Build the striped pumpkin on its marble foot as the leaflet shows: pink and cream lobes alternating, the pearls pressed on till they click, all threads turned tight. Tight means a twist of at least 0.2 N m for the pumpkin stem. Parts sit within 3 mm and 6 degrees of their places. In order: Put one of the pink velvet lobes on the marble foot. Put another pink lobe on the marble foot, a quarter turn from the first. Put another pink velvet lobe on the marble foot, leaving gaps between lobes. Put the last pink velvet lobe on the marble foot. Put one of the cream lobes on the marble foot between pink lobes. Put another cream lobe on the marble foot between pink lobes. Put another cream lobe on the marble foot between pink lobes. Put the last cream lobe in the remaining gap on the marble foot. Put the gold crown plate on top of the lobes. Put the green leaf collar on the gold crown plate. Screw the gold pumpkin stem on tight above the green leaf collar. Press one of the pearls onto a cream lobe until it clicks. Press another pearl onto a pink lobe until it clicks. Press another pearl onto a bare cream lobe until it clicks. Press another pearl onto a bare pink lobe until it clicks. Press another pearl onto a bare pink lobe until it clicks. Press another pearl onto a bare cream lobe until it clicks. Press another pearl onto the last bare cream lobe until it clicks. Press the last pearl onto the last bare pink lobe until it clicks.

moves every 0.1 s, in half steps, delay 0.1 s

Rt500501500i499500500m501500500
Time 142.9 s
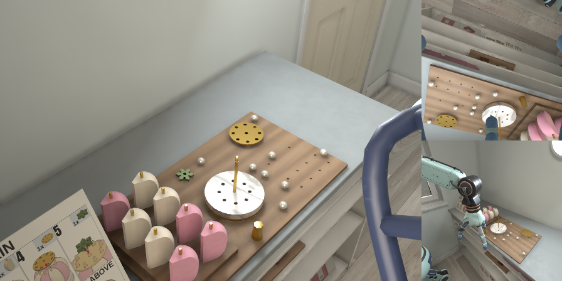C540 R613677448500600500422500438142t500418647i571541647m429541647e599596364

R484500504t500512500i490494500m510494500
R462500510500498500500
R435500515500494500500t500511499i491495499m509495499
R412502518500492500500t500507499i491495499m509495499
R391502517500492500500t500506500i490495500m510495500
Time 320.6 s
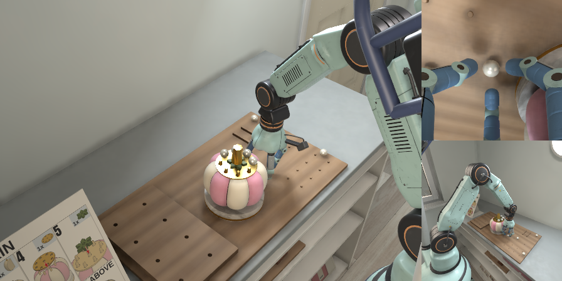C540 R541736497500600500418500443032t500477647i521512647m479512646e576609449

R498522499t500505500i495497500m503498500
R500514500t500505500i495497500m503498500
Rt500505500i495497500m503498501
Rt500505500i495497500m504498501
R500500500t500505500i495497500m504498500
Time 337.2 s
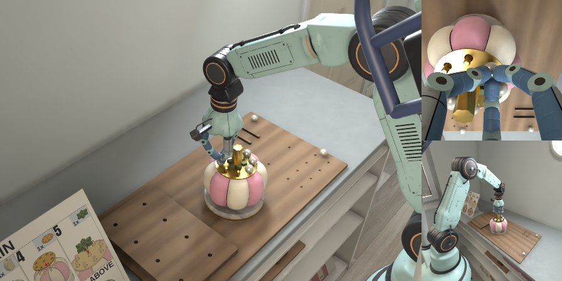C540 R509704475499600500469500595005t500490646i509505646m491505646e574602432

R500522500t500498501i501501501
R499500502t500498502
R499500502i501500501
Rt500498502
Rt500498501i499499500
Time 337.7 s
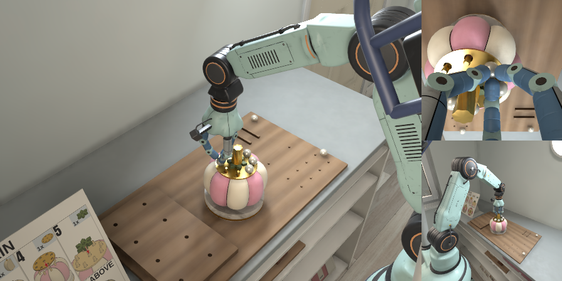C540 R509704475500600500469500595007t500489647i511507647m490506647e574602432

hold
hold
R500482500t500495501i502501499m497501500
R502458501t500482500i514508499m487507500
R507436504500502500500t500483500
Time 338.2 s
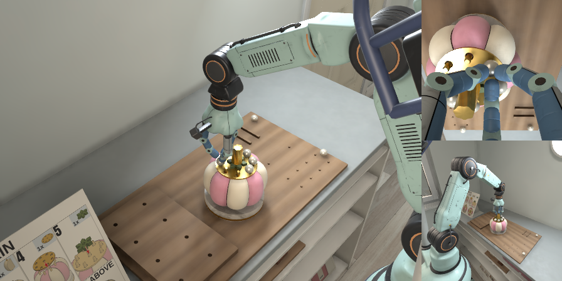C540 R510700475500600500469500595015t500483648i512508646m487507647e575601431

R519430512500506500500t500489499i511506500
R551458531500510500500t500498499m495503500
R584494549500512500500
R597522559500514500500t500501500
R601536560501516498500
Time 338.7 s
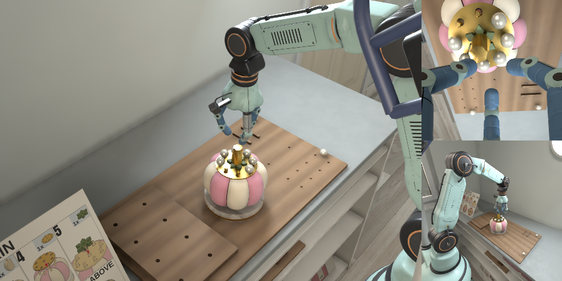C540 R523692483499600500476500597037t500473646i523513646m477513647e582597429

R599542560501518498500
R599544560501520498500
R599542560501520498500
R599542560502520499500
R599544560502520501500
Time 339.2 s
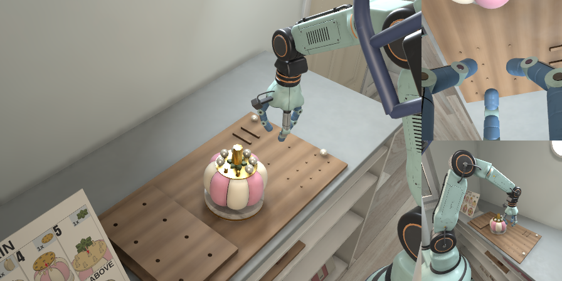C540 R550703500499600499494501600037t500473647i523513646m477513647e588597434

R601546560501520498500
R599544560501518498500
R597546559502516499500
R590554555502514499500
R576564547501512498500
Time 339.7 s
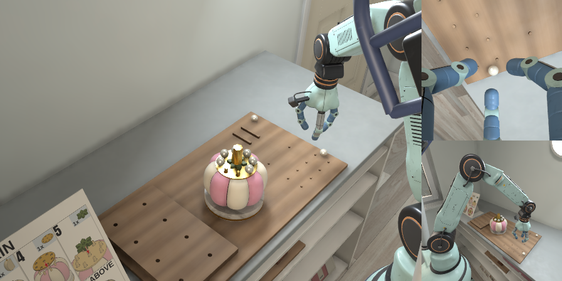C540 R577715516499600500511500599037t500473647i523514646m477513647e593601446

R548570530501510498500
R521570514
R505556504502502499500
R500540500
R499520498
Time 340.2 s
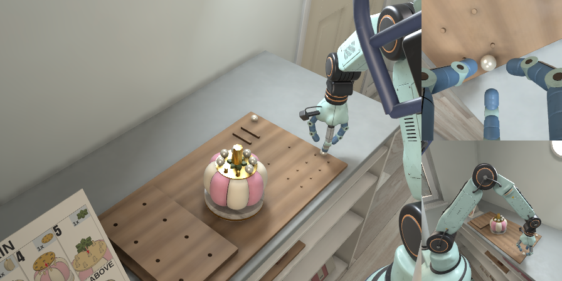C540 R586732522499600500517500599037t500473647i523514646m477513647e595609459

R500506500
R500500500
hold
Rt500505500i496498500m504498500
R499508498
R499518496t500505500i496498500m504498500
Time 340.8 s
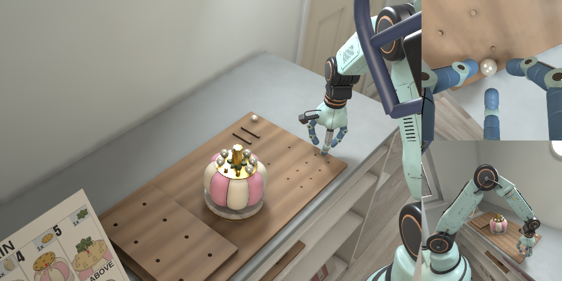C540 R586734522500600500517500599034t500476647i522513646m478512647e594610460

R501524496t500505500i496498500m505497500
R501522498t500505500i496498500
R500514500t500505500i496497500m505497500
R500506500t500505500i496497500m505497500
Rt500505500i496497500m505497500
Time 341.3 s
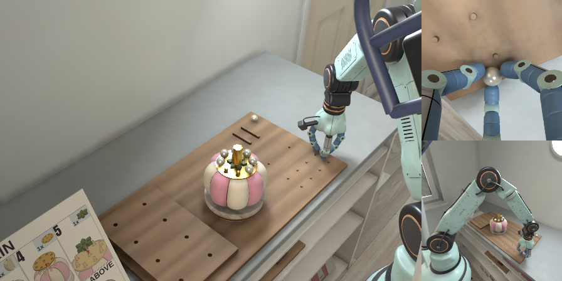C540 R586739521500600500517500599020t500483647i516510647m484509647e594612462

Rt500501499i499499499m502499499
Rt500504498i495497497m506497497
Rt500507496i490494495m510494494
R500498500t500509495i489494494m511493493
R498492499t500508496
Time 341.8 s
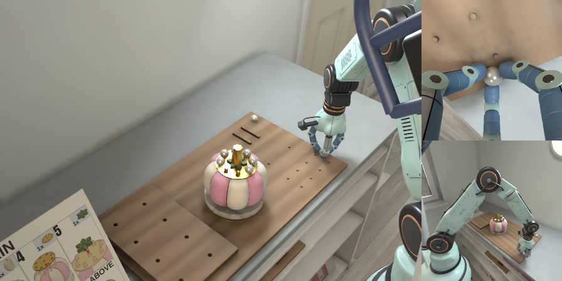C540 R586739521500600500517500599016t500485646i515508646m486508647e594612462

R498480499m510494494
R493468494500498500500m510494495
R476460481500496500500
R456456465500492500500
R440452449498486499500
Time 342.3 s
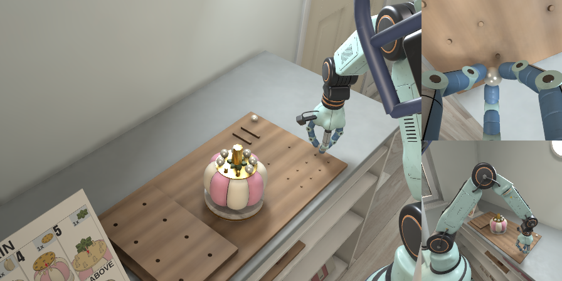C540 R582731518499600500515500599016t500485646i515508646m486508646e593608458

R428446440498482499500
R423442436499478502500
R419440433499474502500
R419438433498474499500
R419438433498472499500
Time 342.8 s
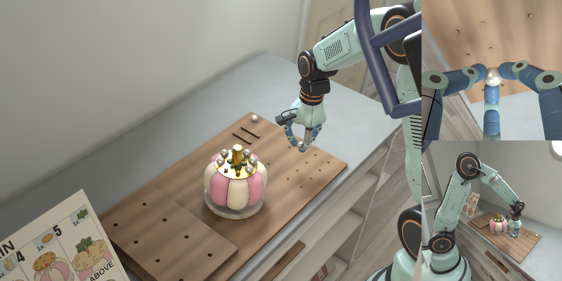C540 R562716501500600501495499600016t500485646i515508646m486508646e590599441

R419440433498470501500
R417440433498472501500
R417438433498472501500
R417440433498472501500
R417442435499474502500
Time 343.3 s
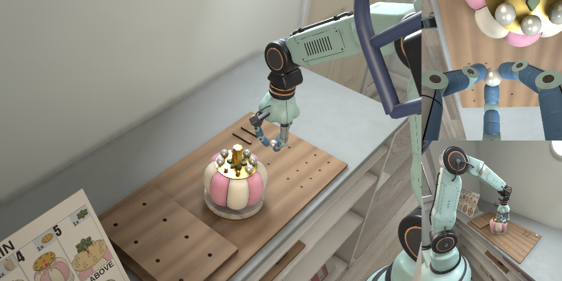C540 R541699483500600500469500595016t500485646i515508646m486508646e590594426

R417446435499476502500
R423472436498480499500
R431502445498484499500
R457536469498488501500
R484556489
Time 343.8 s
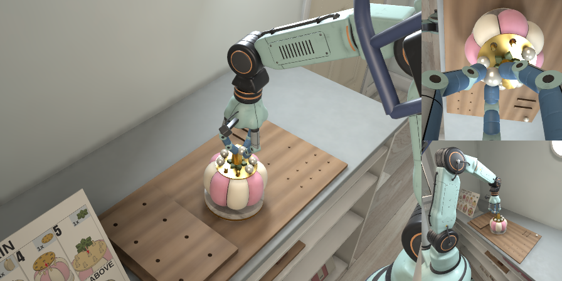C540 R521692466500600501451499587016t500485646i515508646m486508646e587594422

R500554500498498501500
R501538502499498502500
R500520500
hold
hold
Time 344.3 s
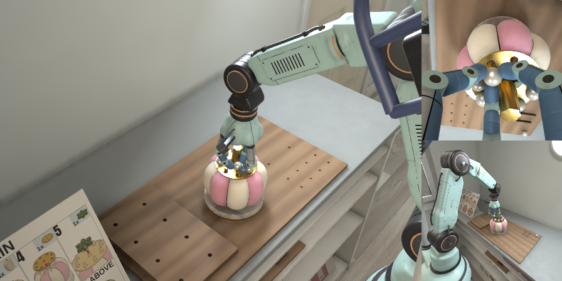C540 R520703466499600500450500586016t500485646i515508646m486508646e583596425

hold
R502502501
R502506499
R503510497
R502512499
R500510500
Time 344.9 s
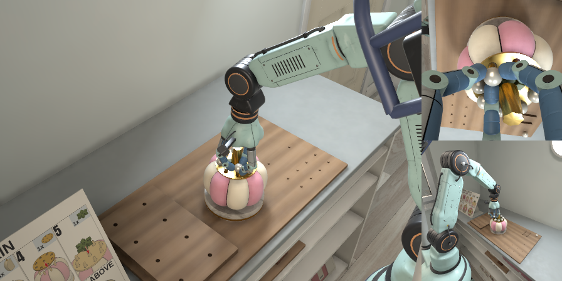C540 R520704466499600500450500586016t500485646i515508646m486508646e583596425

R500510500
R500508500
R500504500
hold
hold
Rt500504499i494497498m505497498
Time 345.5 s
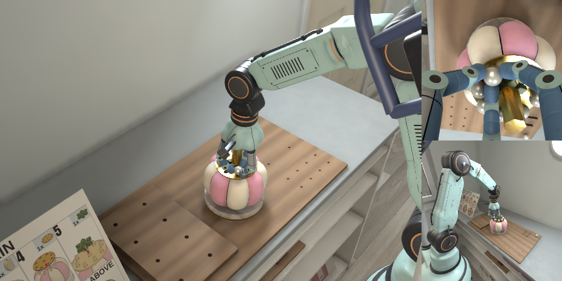C540 R520706466499600500450500586016t500485646i515508646m487508646e582596425

R500500500t500501500i499500500m501500500
R500498500t500498500i502501500m498501500
R500496500500502500500t500496500i503502500m496502500
R498492501500506500500t500496499i503502499
R498488501501514498500
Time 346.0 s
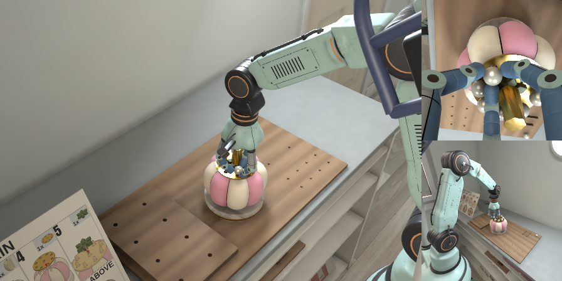C540 R520705466499600500451500587022t500482647i518510646m484509646e582596425

R498486501501524498500t500498500i501501500m498501500
R498488499500530500500t500498500m498501500
R498492499500522500500
hold
hold
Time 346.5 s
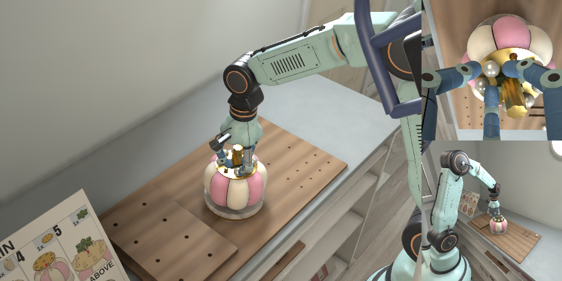C540 R520702466500600500468500595027t500478646i519511646m482510646e583596424

hold
Rt500511500i490495500m509495500
R502502501t500504498i493496497m507497497
R500504500t500502500i497498500m503499500
R500506500t500503501i497498501m503498501
R500508500t500501502i499499502m501499502
